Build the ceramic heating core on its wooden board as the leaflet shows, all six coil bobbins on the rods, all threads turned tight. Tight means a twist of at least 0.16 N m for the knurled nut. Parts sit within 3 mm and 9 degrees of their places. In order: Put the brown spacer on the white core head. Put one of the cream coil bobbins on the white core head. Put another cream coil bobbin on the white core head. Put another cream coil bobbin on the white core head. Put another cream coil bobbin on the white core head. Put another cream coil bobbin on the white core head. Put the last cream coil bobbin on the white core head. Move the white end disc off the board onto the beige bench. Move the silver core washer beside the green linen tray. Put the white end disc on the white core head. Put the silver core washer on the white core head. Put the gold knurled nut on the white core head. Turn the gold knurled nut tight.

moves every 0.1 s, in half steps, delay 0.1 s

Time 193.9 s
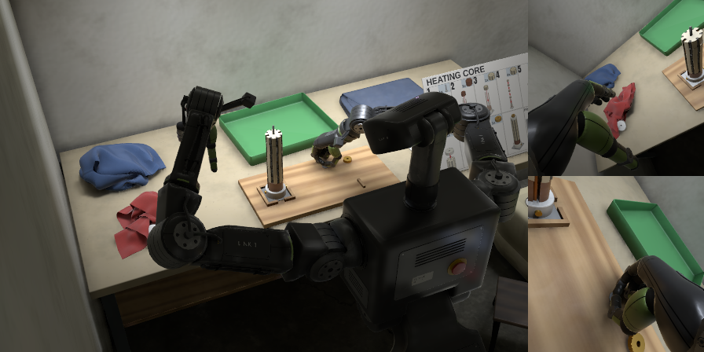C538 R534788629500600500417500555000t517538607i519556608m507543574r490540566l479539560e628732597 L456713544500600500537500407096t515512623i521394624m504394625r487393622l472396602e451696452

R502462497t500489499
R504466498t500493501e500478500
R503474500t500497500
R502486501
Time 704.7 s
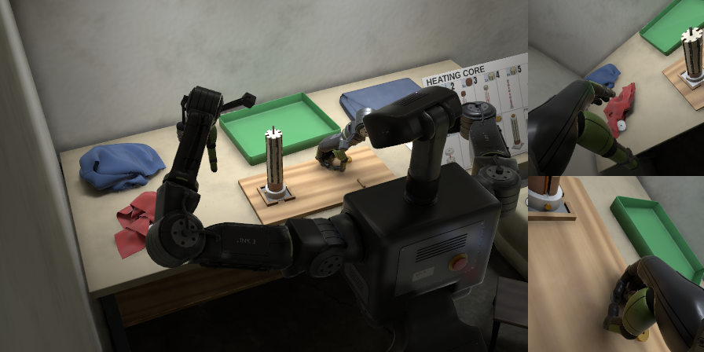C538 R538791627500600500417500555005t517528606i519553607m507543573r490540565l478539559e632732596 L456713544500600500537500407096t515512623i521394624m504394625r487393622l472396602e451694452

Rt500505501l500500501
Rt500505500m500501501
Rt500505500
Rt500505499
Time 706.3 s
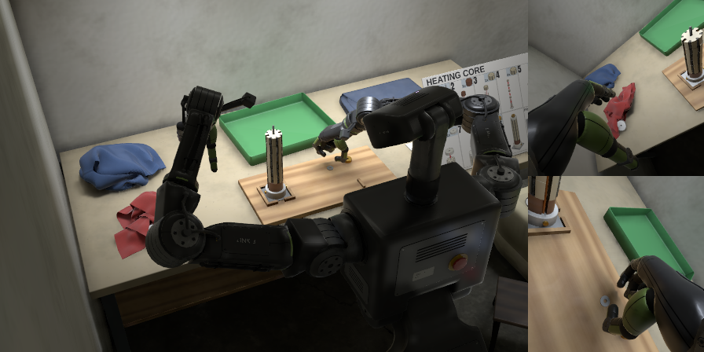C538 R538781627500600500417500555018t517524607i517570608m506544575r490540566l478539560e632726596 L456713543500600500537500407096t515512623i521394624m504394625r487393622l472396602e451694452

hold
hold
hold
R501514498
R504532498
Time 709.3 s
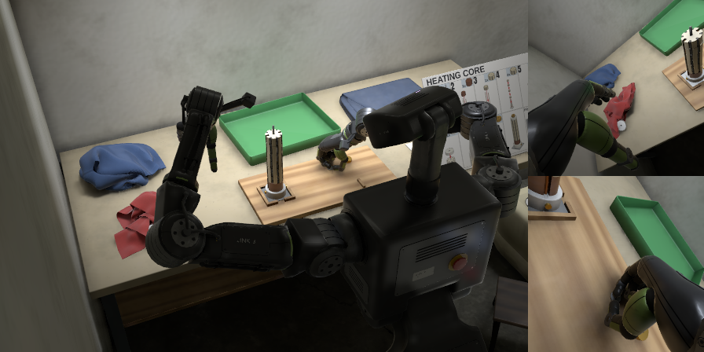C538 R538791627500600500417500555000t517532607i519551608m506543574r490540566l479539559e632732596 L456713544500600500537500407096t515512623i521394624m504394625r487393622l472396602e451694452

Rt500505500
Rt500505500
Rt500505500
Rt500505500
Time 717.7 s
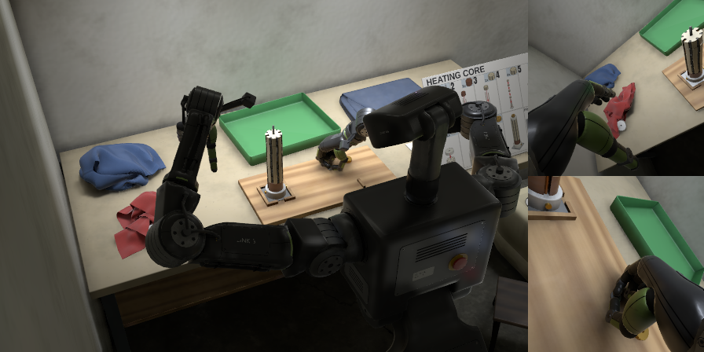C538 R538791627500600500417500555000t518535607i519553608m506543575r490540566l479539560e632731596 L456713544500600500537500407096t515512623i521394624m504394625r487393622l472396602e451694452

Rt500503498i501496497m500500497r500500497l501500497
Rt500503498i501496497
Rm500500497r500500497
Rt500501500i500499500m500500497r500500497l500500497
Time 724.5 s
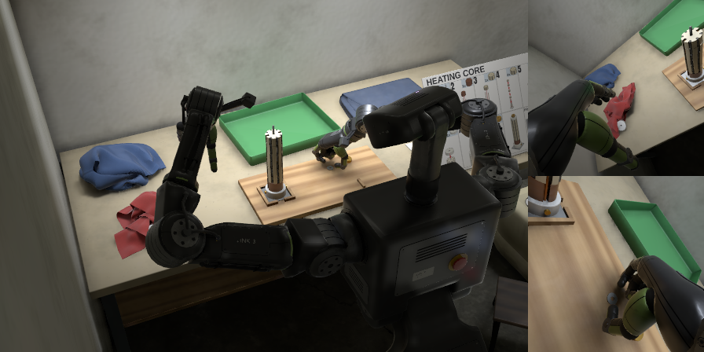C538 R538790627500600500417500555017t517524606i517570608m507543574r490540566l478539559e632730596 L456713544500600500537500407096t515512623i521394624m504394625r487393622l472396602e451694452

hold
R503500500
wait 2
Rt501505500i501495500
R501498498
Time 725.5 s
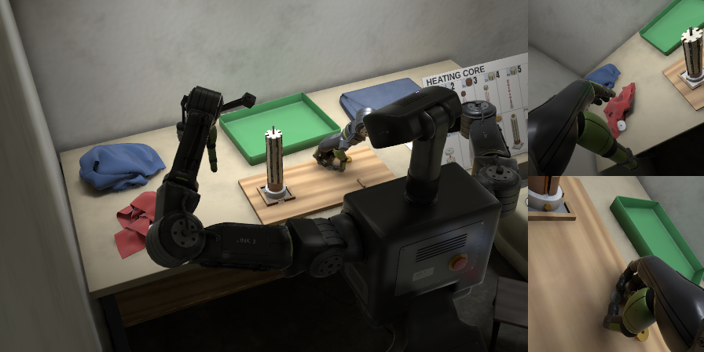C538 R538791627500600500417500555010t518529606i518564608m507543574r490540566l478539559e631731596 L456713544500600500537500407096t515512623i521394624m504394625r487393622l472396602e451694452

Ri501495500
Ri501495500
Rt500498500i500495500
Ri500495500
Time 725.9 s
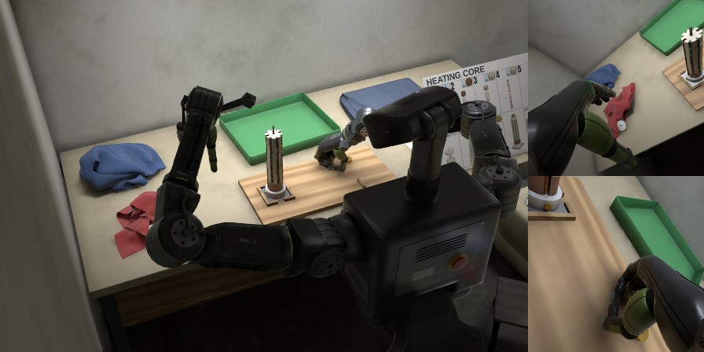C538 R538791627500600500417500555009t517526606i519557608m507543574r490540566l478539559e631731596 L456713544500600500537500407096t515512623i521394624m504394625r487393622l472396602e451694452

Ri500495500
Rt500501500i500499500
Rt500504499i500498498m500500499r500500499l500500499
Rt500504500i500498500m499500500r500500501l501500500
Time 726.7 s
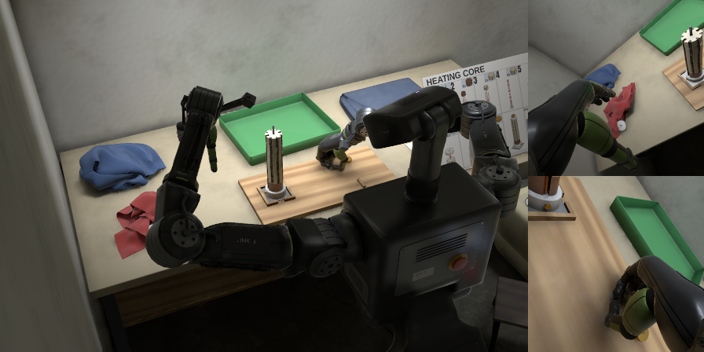C538 R538791627500600500417500555001t517532607i519552608m506543574r490540566l479539559e631731596 L456713544500600500537500407096t515512623i521394624m504394625r487393622l472396602e451694452

Rt500505500
Rt500505500
Rt500505500
Rt500505500
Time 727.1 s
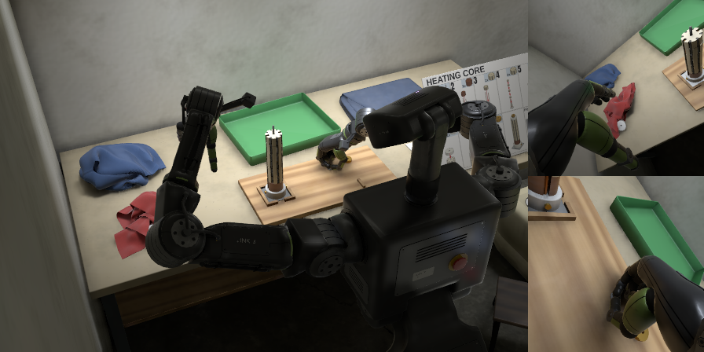C538 R538791627500600500417500555000t517538607i519552608m506543574r490540566l479539559e631731596 L456713544500600500537500407096t515512623i521394624m504394625r487393622l472396602e451694452

Rt500505500
Rt501501498i501497498r500500499
Rt501502498i501496498m500501498r500500497l500500498
R503490500t501500498i501498498m500500498r500500498
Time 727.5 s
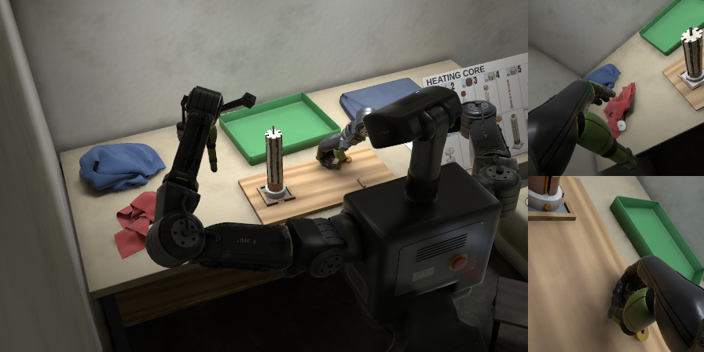C538 R538791627500600500417500555000t517540607i519552608m506543574r490540566l479539559e631731596 L456713544500600500537500407096t515512623i521394624m504394625r487393622l472396602e451694452

R503478500t500494501i499507500m500500499r500500499l500500499
R503468500t499488501i498516500m500500502r500500501l500500501
R502462497t499487501i498517500r500500502l500500502
R502464497t500490501i498513500
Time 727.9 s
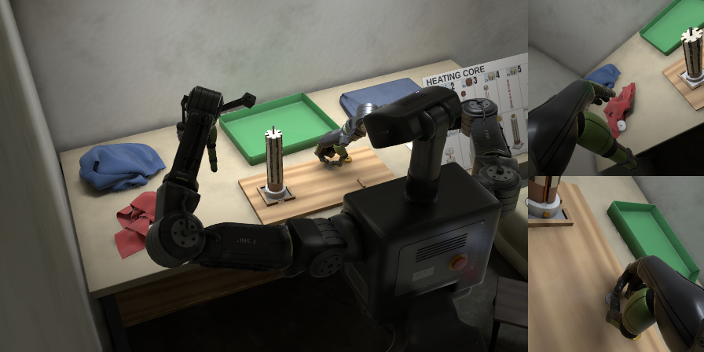C538 R538785627500600500417500555009t517530607i518564608m506543573r490540565l479539559e632728596 L456713543500600500537500407096t515512623i521394624m504394625r487393622l472396602e451694452

R501464498t500493501i499506500
R503474500t500497499
R503488500
hold
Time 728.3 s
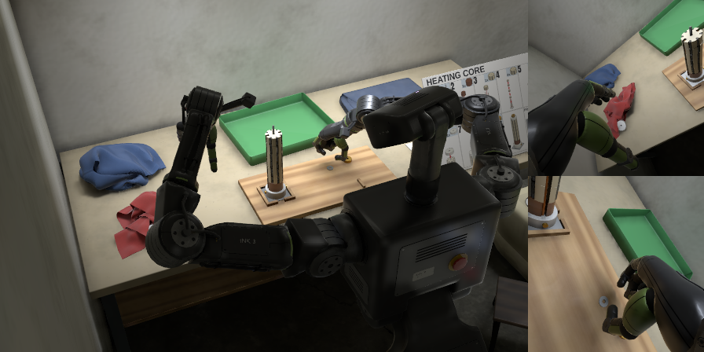C538 R538780627500600500417500555018t517524606i517570608m506544574r490540566l479539560e632726596 L456713544500600500537500407096t515512623i521394624m504394625r487393622l472396602e451694452

hold
R501514498
R501532498
R502540497
R503538500e494512501
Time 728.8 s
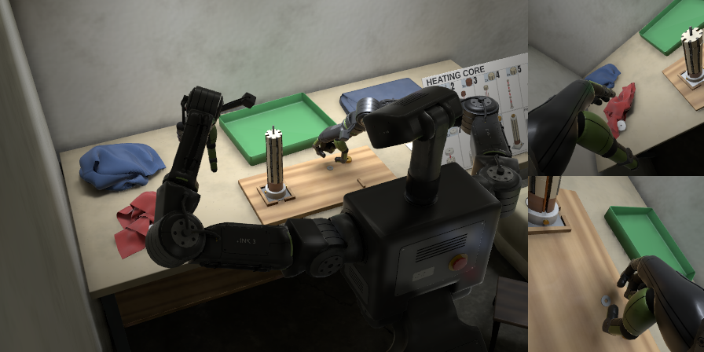C538 R538785627500600500417500555018t517524606i517570608m506544574r490540566l479539560e632729596 L456713543500600500537500407096t515512623i521394624m504394625r487393622l472396602e451694452

R503530500
R503518500
hold
R503500500
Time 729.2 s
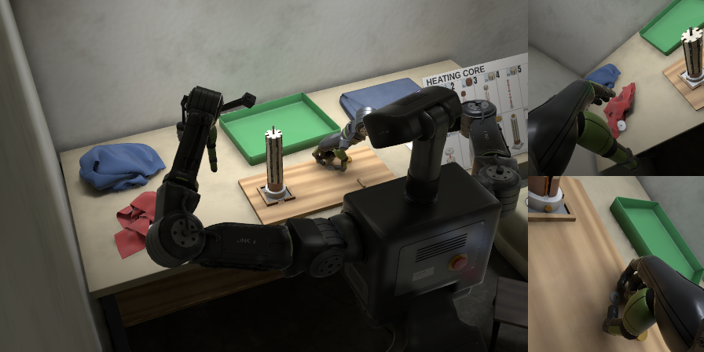C538 R538791627500600500417500555018t517524606i517570608m506544574r490540566l479539560e632731596 L456713544500600500537500407096t515512623i521394624m504394625r487393622l472396602e451694452

hold
hold
Rt500505500i500495500
hold
Ri500495500
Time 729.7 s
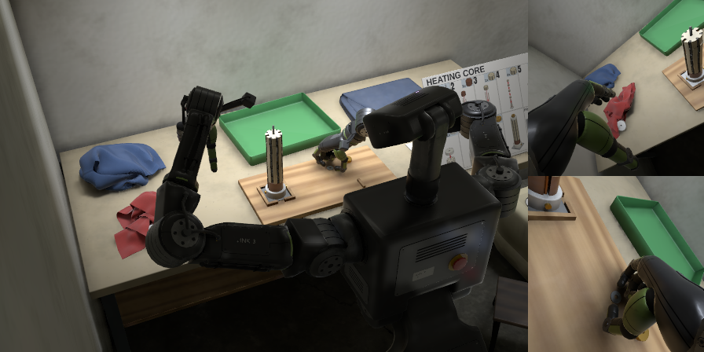C538 R538791627500600500417500555013t517527606i517567608m506544574r490540566l479539560e632731596 L456713544500600500537500407096t515512623i521394624m504394625r487393622l472396602e451694452

Ri501495500
Ri501495500
Rt500497500i501495500
Rt500496500i500495500
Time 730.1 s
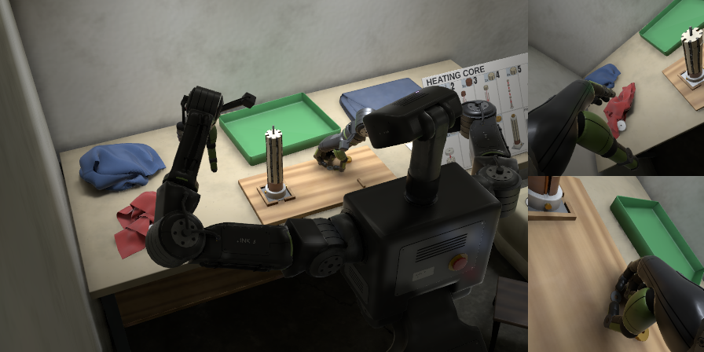C538 R538791627500600500417500555009t517529606i518562608m506544574r490540566l479539560e632731596 L456713544500600500537500407096t515512623i521394624m504394625r487393622l472396602e451694452

Ri500495500
Ri500495500
Ri501494499
Ri501494499
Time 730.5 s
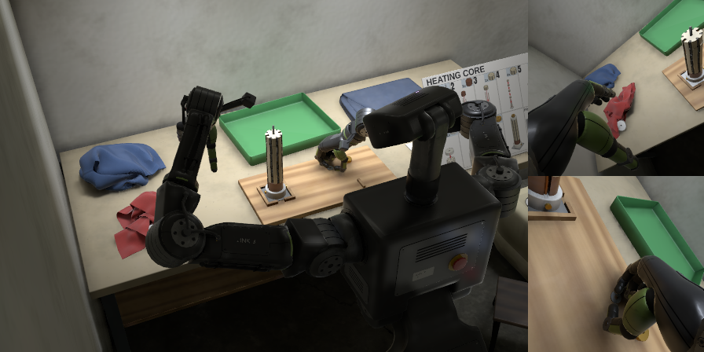C538 R538791627500600500417500555010t517526606i518557608m506543574r490540566l479539560e632731596 L456713544500600500537500407096t515512623i521394624m504394625r487393622l472396602e451694452

Ri501495499
Rt500503499i500499499r500500499l500500499
Rt501504500i500498500r500500499l501500500
Rt501505500r499500500
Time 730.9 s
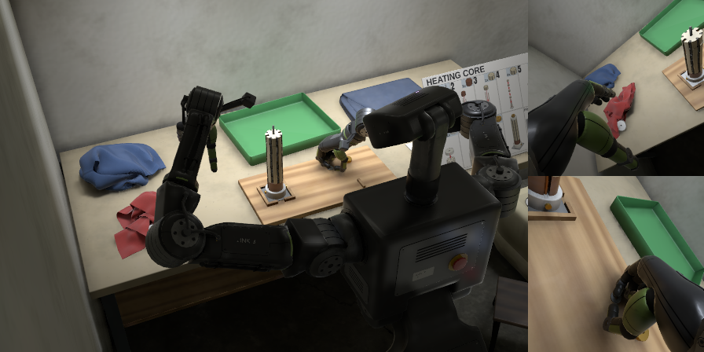C538 R538791627500600500417500555006t517527606i519553607m506543574r490540566l479539559e632731596 L456713544500600500537500407096t515512623i521394624m504394625r487393622l472396602e451694452

Rt500504501r500500501l500500501
Rt500505500
Rt500505500
Rt500505500
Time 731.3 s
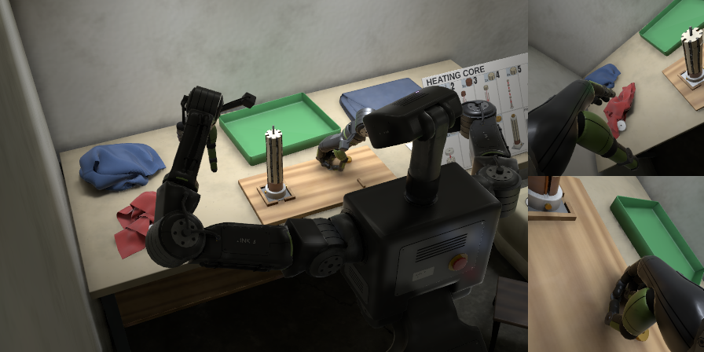C538 R538791627500600500417500555000t518534606i519551608m506543574r490540567l478539560e632731596 L456713544500600500537500407096t515512623i521394624m504394625r487393622l472396602e451694452

Rt500505500
Rt500505500
Rt500505500
Rt500505500
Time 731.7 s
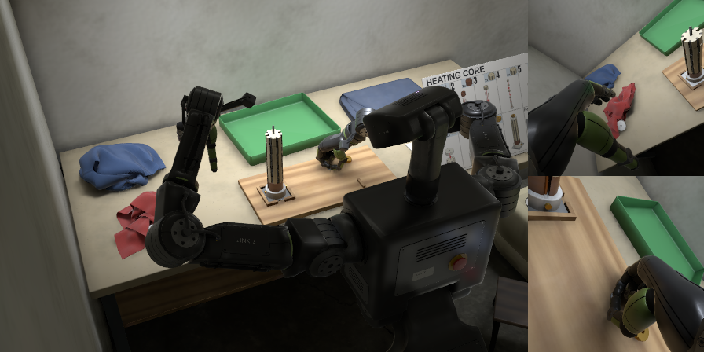C538 R538791627500600500417500555000t518539607i519552608m506543574r490540567l478539560e632731596 L456713544500600500537500407096t515512623i521394624m504394625r487393622l472396602e451694452

Rt500501499i500499499r500500499
Rt500502498i500497498m500500498r500500498l501500498
R501490498t500500498i500498498m500500499
R501478498t500494500i499507500r500500499l500500499
R501468498t500488500i498516500m500500501r500500501l500500501
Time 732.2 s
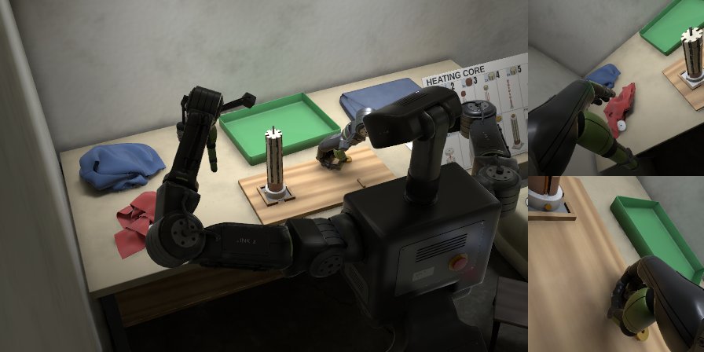C538 R538790627500600500417500555000t517539606i519551607m506544573r490540565l479539558e632730596 L456713544500600500537500407096t515512623i521394624m504394625r487393622l472396602e451694452

R503462500t500486501i498517500m500500502
R504464498t500489501i499512500
R504466498m500500501
R503474500t500497500
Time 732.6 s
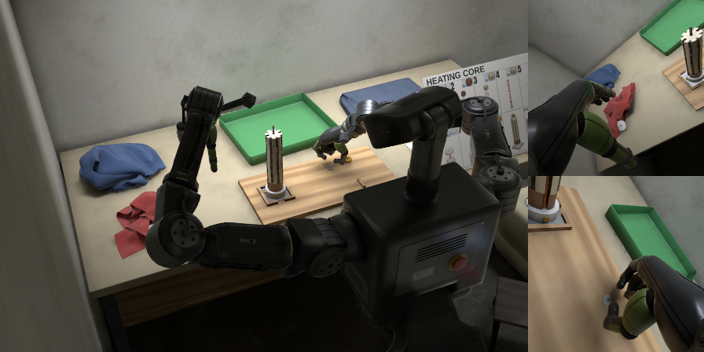C538 R538784627500600500417500555015t517526607i517568607m506543574r490540566l479539559e632728596 L456713543500600500537500407096t515512623i521394624m504394625r487393622l472396602e451694452

R501486498
hold
hold
R503498500
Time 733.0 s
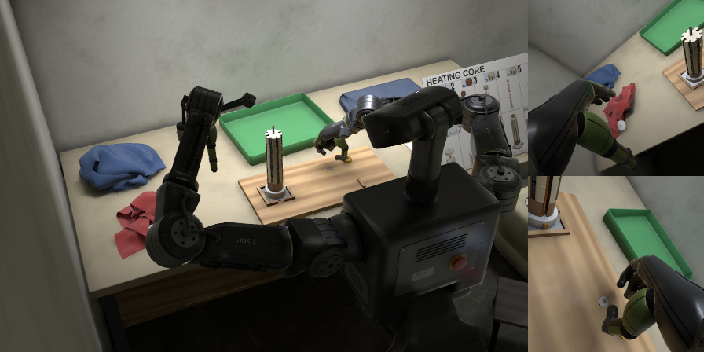C538 R538780627500600500417500555018t517523607i517570607m506543574r490540566l479539560e632726596 L456713544500600500537500407096t515512623i521394624m504394625r487393622l472396602e451694452

R503506500
R503524500
R501536498
R503540500
R502534501
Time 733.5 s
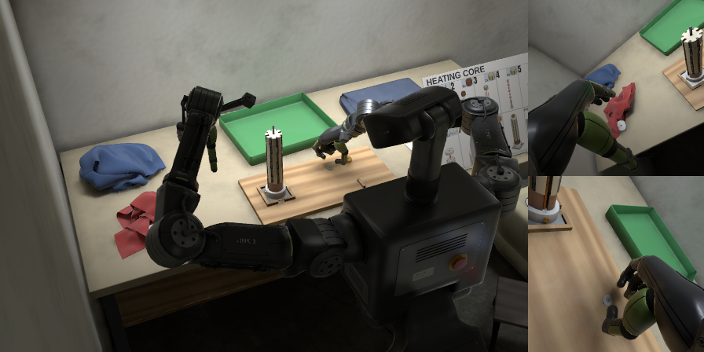C538 R538786627500600500417500555018t517523607i517570607m506543574r490540566l479539560e632730596 L456713544500600500537500407096t515512623i521394624m504394625r487393622l472396602e451694452

R503524500
R501512498
hold
R503500500
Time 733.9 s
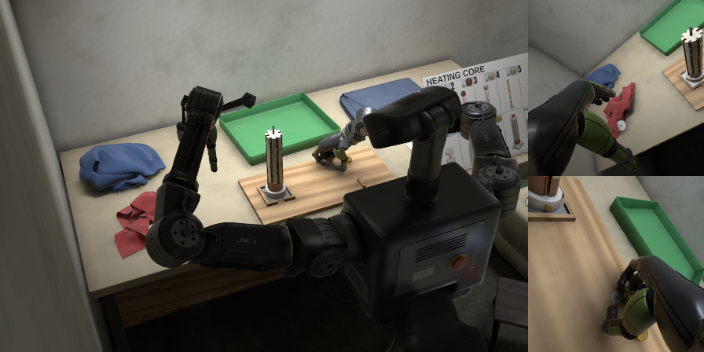C538 R537791627500600500417500555018t517523607i517570607m506543574r490540566l479539560e631732596 L456713543500600500537500407096t515512623i521394624m504394625r487393622l472396602e451694452

Re503492500
hold
hold
hold
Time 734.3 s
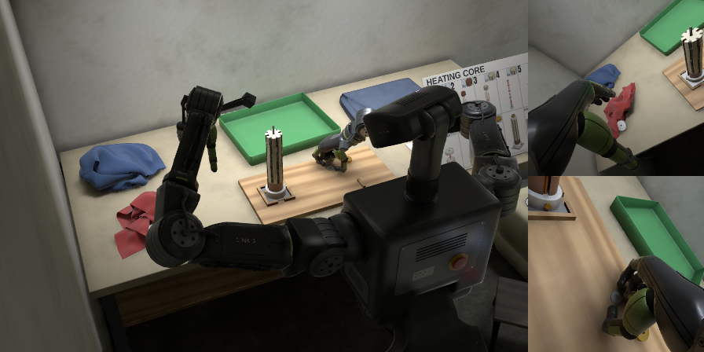C538 R538791627500600500417500555018t517523607i517570607m506543574r490540566l479539560e631731596 L456713544500600500537500407096t515512623i521394624m504394625r487393622l472396602e451694452

Rt500505499i500495500
hold
Rt500505500
Ri500495500
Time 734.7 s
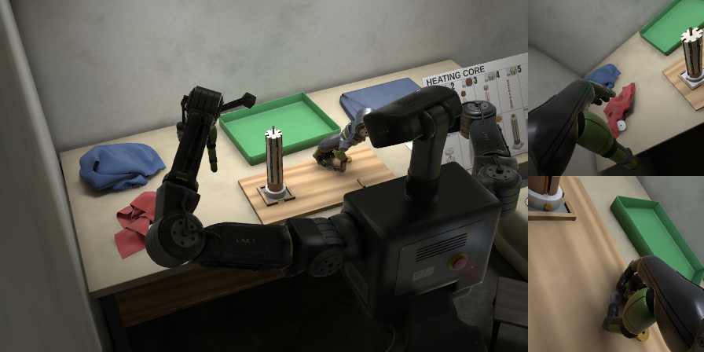C538 R538791627500600500417500555012t517528606i517565608m506543574r490540566l479539560e631731596 L456713543500600500537500407096t515512623i521394624m504394625r487393622l472396602e451694452

hold
Rt500497500i501495500
Ri501495500
Ri501495500
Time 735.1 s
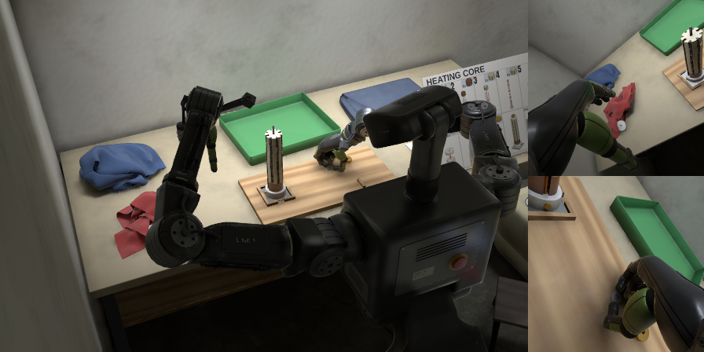C538 R538791627500600500417500555010t517527607i518560608m506543574r490540566l479539560e631731596 L456713544500600500537500407096t515512623i521394624m504394625r487393622l472396602e451694452

Ri501495500
Ri500495500
Ri500495500
Ri500495500
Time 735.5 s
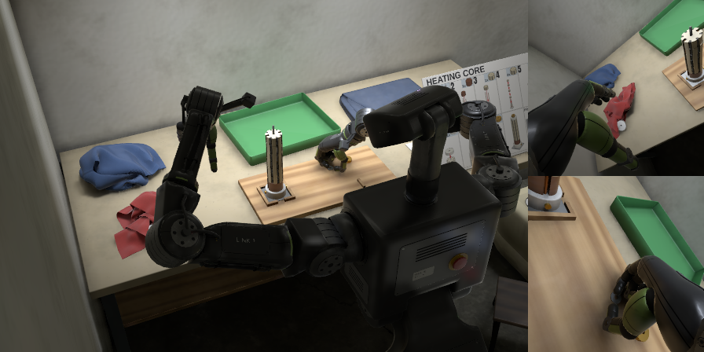C538 R538791627500600500417500555008t517526606i519554608m506543574r490540566l479539560e631731596 L456713544500600500537500407096t515512623i521394624m504394625r487393622l472396602e451694452

Rt500503499i500498499m500500499
Rt500505500i500498500m500501500
Rm500501500
Rt500505500m500500501
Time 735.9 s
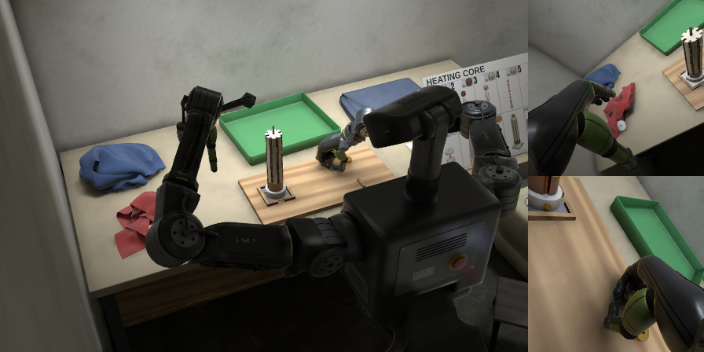C538 R538791627500600500417500555003t517530606i519552608m506544574r490540566l479539560e631731596 L456713544500600500537500407096t515512623i521394624m504394625r487393622l472396602e451694452

Rt500505500
Rt500505500
Rt500505500
Rt500505500
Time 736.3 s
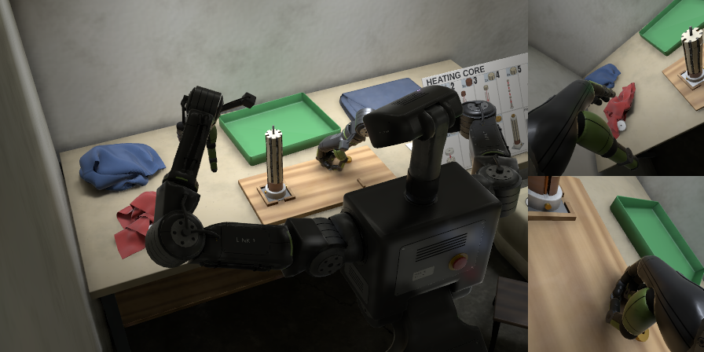C538 R538791627500600500417500555000t517536607i519552608m506543574r490540566l479539560e631731596 L456713544500600500537500407096t515512623i521394624m504394625r487393622l472396602e451694452

Rt500505500
Rt500505500
Rt500505500
Rt500501498i500497498m500500499
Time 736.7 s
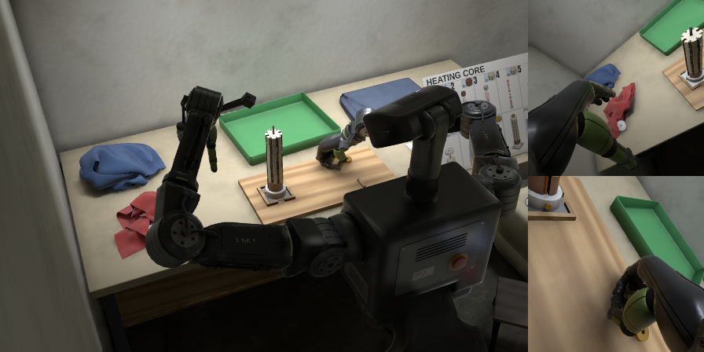C538 R538791627500600500417500555000t517540607i519552609m506543574r490540566l479539560e631731596 L456713543500600500537500407096t515512623i521394624m504394625r487393622l472396602e451694452

Rt501502498i501496498m500500497r500500498l500500498
Rr500500497
R501490498t500501499i500499499r500500498
R501478498t500494500i499508500m500500501
R501468498t499487500i498516500m500500502r500500502l500500502
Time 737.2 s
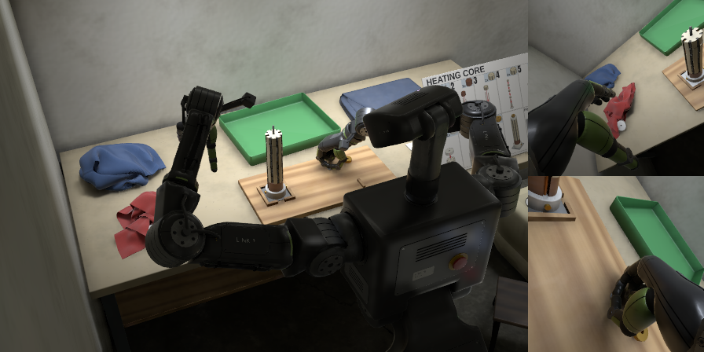C538 R537789627500600500417500555000t517539606i519552608m506543572r490540564l479539558e631730596 L456713544500600500537500407096t515512623i521394624m504394625r487393622l472396602e451694452

R503462500t499486501i498517500
R503462500t499489502i498513500m500500502
R503466500t500494500i499506500m500500501r500500501
R503474500
